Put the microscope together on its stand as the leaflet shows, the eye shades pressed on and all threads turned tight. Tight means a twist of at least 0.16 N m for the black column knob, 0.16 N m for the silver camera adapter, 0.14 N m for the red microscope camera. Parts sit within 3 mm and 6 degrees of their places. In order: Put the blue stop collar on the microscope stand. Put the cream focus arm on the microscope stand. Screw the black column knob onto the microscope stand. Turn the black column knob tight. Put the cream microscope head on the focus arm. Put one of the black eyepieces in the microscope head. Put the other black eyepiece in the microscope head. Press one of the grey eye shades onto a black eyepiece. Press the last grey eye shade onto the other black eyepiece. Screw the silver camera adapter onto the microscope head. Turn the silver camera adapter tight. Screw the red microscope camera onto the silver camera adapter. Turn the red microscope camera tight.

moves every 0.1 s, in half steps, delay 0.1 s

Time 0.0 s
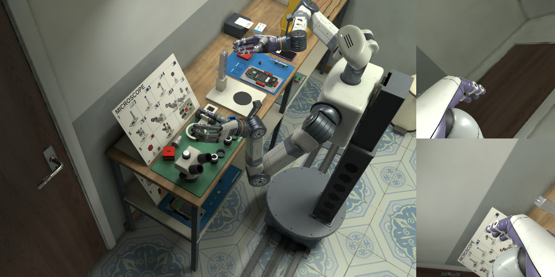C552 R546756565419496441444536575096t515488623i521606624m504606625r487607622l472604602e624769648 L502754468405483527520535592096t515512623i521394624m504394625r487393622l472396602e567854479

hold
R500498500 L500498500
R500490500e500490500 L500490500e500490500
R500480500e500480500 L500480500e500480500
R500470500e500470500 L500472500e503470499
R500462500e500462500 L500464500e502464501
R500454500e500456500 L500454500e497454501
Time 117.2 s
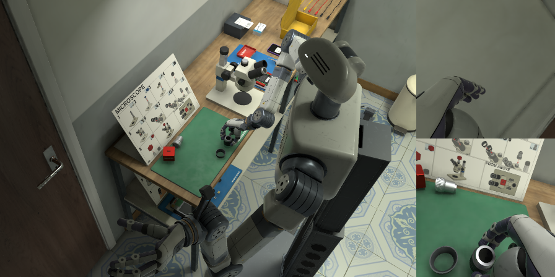C552 R535846516475594477431500573035t515520624i523570626m506569626r490540566l479539560e597749564 L463688329402483500494535594096t515512623i521394624m504394625r487393622l472396602e522788357

Rt500499500i500494500
Rt500507499i500497499m500495498
Rt502518496i499492497m500489497r500500498l501501498
Rt502520495m500489497r500500497
Rt502522494i499491497m500489496l501500497
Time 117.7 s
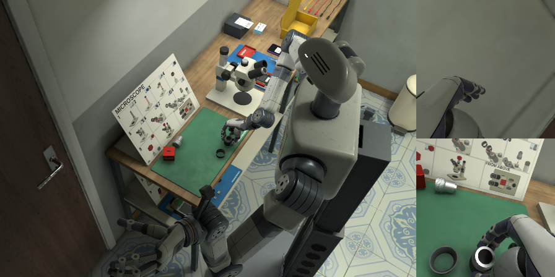C552 R535846516475594477431500573031t515521624i524566625m506567625r490540566l479539559e597749564 L463688329402483500494535594096t515512623i521394624m504394625r487393622l472396602e522788357

Rt502523494i498490497r500500497l501500497
Rm499488496r500500497
R500498500t502523494r500500497l500500498
Rt502524493i499489497r500500497l500500498
Rt502525493m500487496l500500498
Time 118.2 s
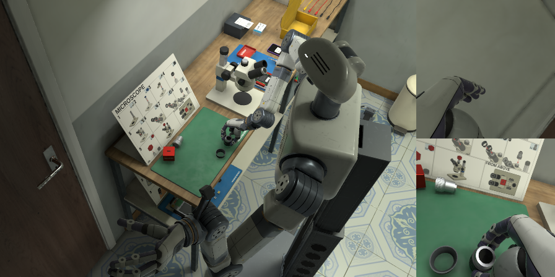C552 R535846516476594477431500573029t515522624i523566625m506567625r490540561l479539555e597749564 L463688329402483500494535594096t515512623i521394624m504394625r487393622l472396602e522788357

R500500500i499488497m500487495r500501497l500501498e513504498
Rt502526493l500501498e526512495
Rt502526492i498488496m500486494e539516493
Rt502527491r499501499l500501499e540516491
Rt502528491i498487496l500501499e539516488
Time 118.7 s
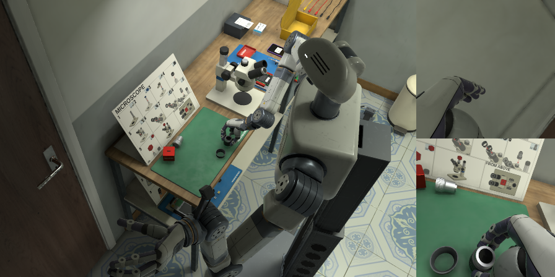C552 R535846516476594477431500573029t515522624i524566625m506567625r491540558l479540552e601751563 L462688329402483500494535594096t515512623i521394624m504394625r487393622l472396602e522788357

Rr499501499e539516488
Re539518486
Rt502529491m499485494r500501499e540518484
Ri498486496r500502499e540518484
Rt503530490e539520481
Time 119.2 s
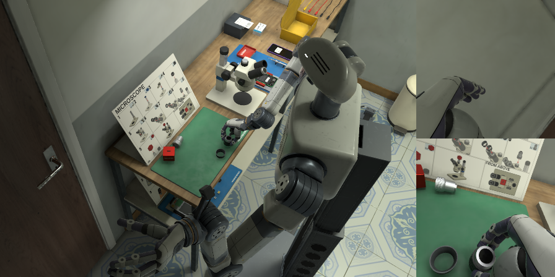C552 R535846516476594477431500573029t515523624i524566625m506567625r490542556l478541551e611755560 L462688329402483500494535594096t515512623i521394624m504394625r487393622l472396602e522788357

Rt503531490m500484494e541522478
Re543522474
Re544524473
Re544526468
Re546528465
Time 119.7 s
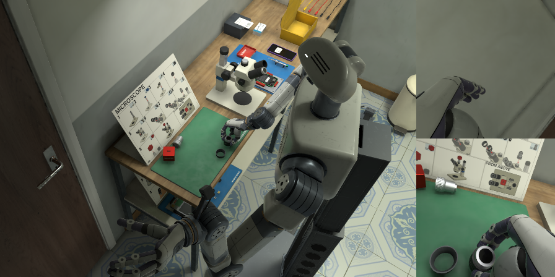C552 R535846516476594477431500573029t515523624i525566625m506567626r490543556l478541551e621760555 L463688329402483500494535594096t515512623i521394624m504394625r487393622l472396602e522788357

Re548530459
Re548532454
Re548534447
Re545534443
Re544534438
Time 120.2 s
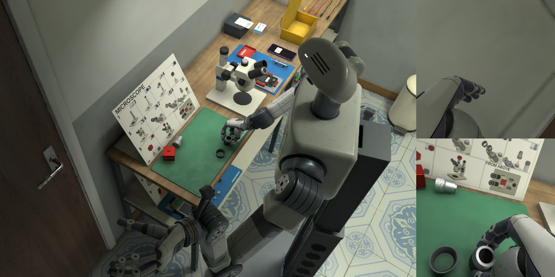C552 R535846516476594477431500573029t516523624i525566625m506567626r490543556l478541551e632767545 L463688329402483500494535594096t515512623i521394624m504394625r487393622l472396602e522788357

Re542536432
Re538536427
Re533536424
Re528534421
Re523534418
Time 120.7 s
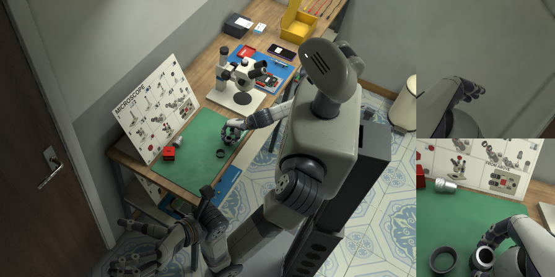C552 R535846516476594477431500573029t516523624i525566625m506567626r490543556l478541551e642776528 L463688329402483500494535594096t515512623i521394624m504394625r487393622l472396602e522788357

Re519534416
Re513532415
R500492500e510526424
R500470500501502503500e510508455
R507442500500504504500e521490480
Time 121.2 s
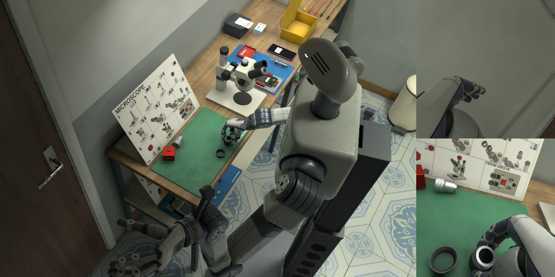C552 R535846516476594477431500573029t516523624i525566625m506567626r490543556l478541551e646783509 L463688329402483500494535594096t515512623i521394624m504394625r487393622l472396602e522788357

R526418499502508508500i497486495m499484492e543470482
R548410501502512513500e565454464
R573414511502518520500e587432440
R588424524504522525500e594414423
R595434544504524528500e589402420
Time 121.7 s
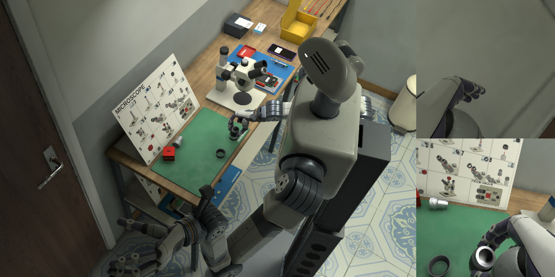C552 R543828517466592480438494578029t516522624i523566625m505566625r490543556l478541551e658775501 L462688329402483500494535594096t515512623i521394624m504394625r487393622l472396602e522788357

R587442556504522525500e570408430
R571450556503518523500e545426443
R557458550503516518500e526454432
R549464543502514515500e504484407
R548462540502514515500e489500393
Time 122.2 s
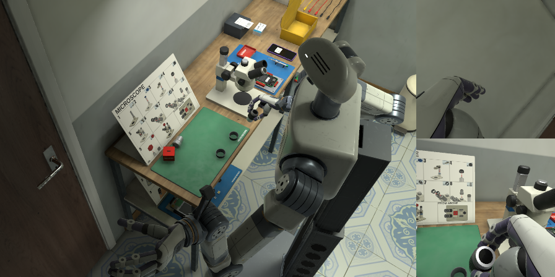C552 R561814529446583490454481587029t516522624i523566625m505566625r490543556l478541551e673756485 L463688329402483500494535594096t515512623i521394624m504394625r487393622l472396602e522788357

R549460538502514515500t501531490m500485494e484502402
R548458540502514515500e482502420
R552454545503516518500e481500430
R558444548502518520500e481498438
R564436552504518521500e485496447
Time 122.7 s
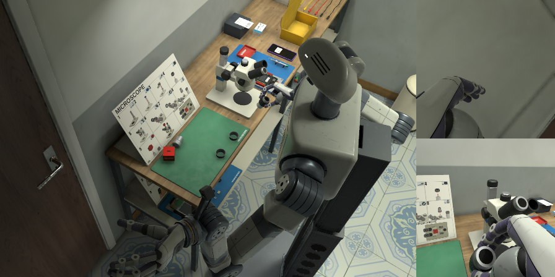C552 R573803540435576498468474591029t515522624i523566625m505566625r490543556l478541551e670756463 L463688328402483500494535594096t515512623i521394624m504394625r487393622l472396602e522788357

R569430557503518523500e489496463
R568430566505520524500e496496486
R563438579504522525500e506498513
R550450592503520523500e511510541
R527464604503518523500e506528564
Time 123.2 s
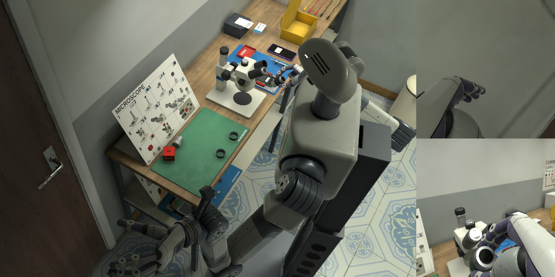C552 R587788553424564511486468594029t515522624i523566625m505566625r490543556l478541551e669754457 L463688328402483500494535594096t515512623i521394624m504394625r487393622l472396602e522788357

R499480604502518520500e496546577
R471502592501516517500e485558577
R455520571502512513500e470570563
R453532549501508510500e457572542
R462532529501506505500
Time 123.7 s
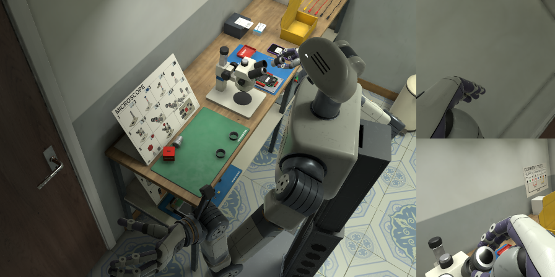C552 R588783579416550523506465594029t515522624i523566625m505566625r490543556l478541551e667765474 L463688329402483500494535594096t515512623i521394624m504394625r487393622l472396602e522788357

R479522511501504503500
R494508503
hold
hold
R498500499499500497500
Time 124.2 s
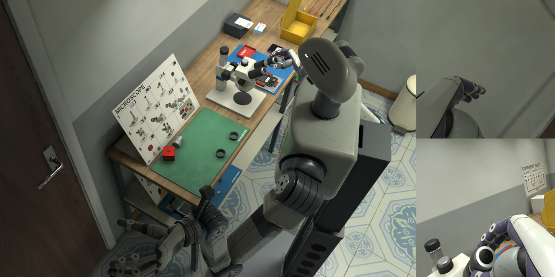C552 R582787583416547526509465593029t515522624i523566625m505566625r490543556l478541551e661773476 L462688329402483500494535594096t515512623i521394624m504394625r487393622l472396602e522788357

R496502502
R495504504499502497500
R492508505
R492510505
R491510504
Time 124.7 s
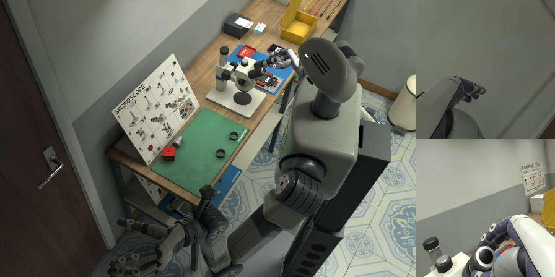C552 R582788583417549526509465593029t515522624i523566625m505566625r490543556l478541551e659776476 L463688329402483500494535594096t515512623i521394624m504394625r487393622l472396602e522788357

R489512507
R484516507
R483518509
R487514506
R492508505t501531490i498487496m501484493
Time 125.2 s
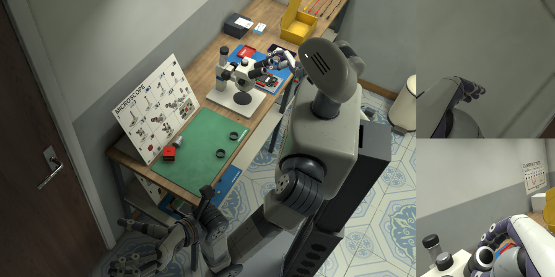C552 R579792585417549526509465593029t515522624i523566625m505566625r490543556l478541551e656779478 L463688329402483500494535594096t515512623i521394624m504394625r487393622l472396602e522788357

hold
hold
hold
hold
Rt500516496i499493498m499492497
Rt501500500i500499500m500499500
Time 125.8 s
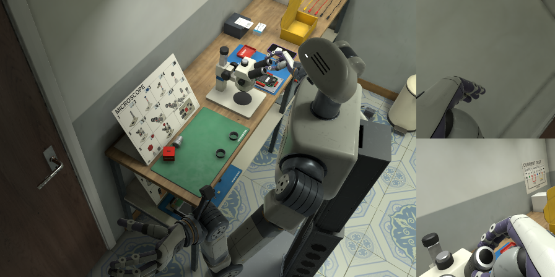C552 R578793585417549526509465593029t514522624i523566625m507567625r490543556l478541551e655780478 L463688329402483500494535594096t515512623i521394624m504394625r487393622l472396602e522788357

Rt500498500i500502500m500502500
R503498499t500496500i500504500m501504500
R524486491501498498500t500492500i500512500m500511500r500499502l500499502
R550472478500498496500t500486500i500517500m500518500r500497503l500499504
R571466458500494488500t501491500i500513500m499513500r500499505l500499503e564420463
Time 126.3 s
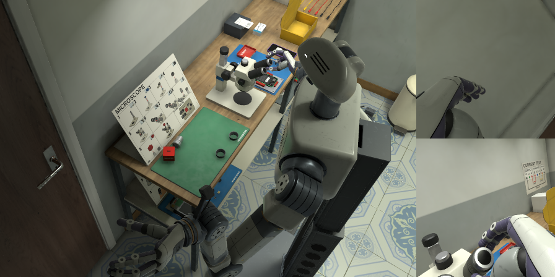C552 R580791584417549526509465593044t514515624i524574625m507575625r490542557l478541552e657778478 L462688329402483500494535594096t515512623i521394624m504394625r487393622l472396602e522788357

R574470437500490481500r500499503l501499505e543432435
R552488412501484475500t500501500m499500500r500500502l501499504e535426425
R520506400501482470500t500501500r500501504l501499504e538414436
R480528400500482468500r500501503l500500502e526432453
R456544409500482468500r500500503
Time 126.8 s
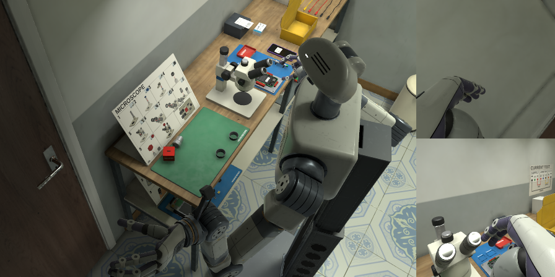C552 R593789566426564519492464593060t515509624i524584625m506584625r490541563l479539558e669759465 L463688328402483500494535594096t515512623i521394624m504394625r487393622l472396602e522788357

R435560425499480467500l500500501e481522477
R426570440499480467500e469550493
R421572449499482467500r500499501e465560507
R420572450500482465500e466558515
R421570449501480463500r500499501e466556522
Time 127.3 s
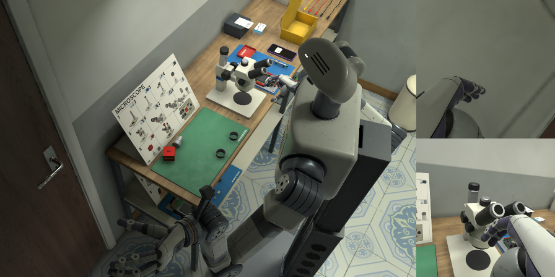C552 R577805548444582508469470590060t515509624i524584625m506584625r490541565l478539560e665763460 L463688329402483500494535594096t515512623i521394624m504394625r487393622l472396602e522788357

R420566446501480463500e467554532
R420562443501480463500e468554542
R419558445501480463500e468554558
R418558449501478463500e466556582
R419558457501478463500e458556606
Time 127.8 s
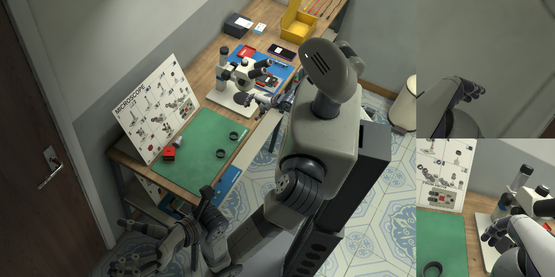C552 R558821535471596502447482583060t515509624i524584625m506584625r490540566l478539560e657776468 L463688328402483500494535594096t515512623i521394624m504394625r487393622l472396602e522788357

R424560467501480463500e450554619
R434562477502482466500e438550601
R452570490500486472500e442540563
R468574495500490481500e454528531
R485552498499494490500e474514513
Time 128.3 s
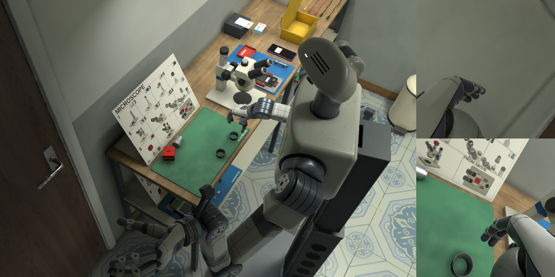C552 R544837528497600500433498574060t515509624i524584625m506584625r490540566l478539560e644789490 L462688329402483500494535594096t515512623i521394624m504394625r487393622l472396602e522788357

hold
hold
hold
hold
R500518500
R500536500
